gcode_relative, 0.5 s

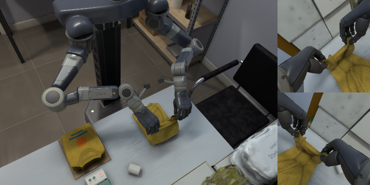R 530 -68 125, 22 18 -96, 94 20 26, 0, tips 16 43 123, 21 59 126, 4 56 125, -12 52 121, -28 54 109. L 535 70 125, 21 -19 -96, -92 28 -26, 0, tips 17 -44 122, 21 -59 125, 4 -57 125, -13 -54 121, -28 -56 109. Base. Camera 875 -441 1070, -48 36 -80, 52 85 7

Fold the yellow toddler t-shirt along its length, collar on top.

T1 G91 G1 X-56.2 Y1.3 Z-32.1 A1.9 B-7.1 C-2.8 S0.0
T2 G91 G1 X-56.0 Y1.2 Z-31.8 A-2.6 B-6.8 C2.6 S0.0
T2 M100 (ring) 0.0 0.9 0.0
T2 M100 (little) 0.0 1.0 0.0
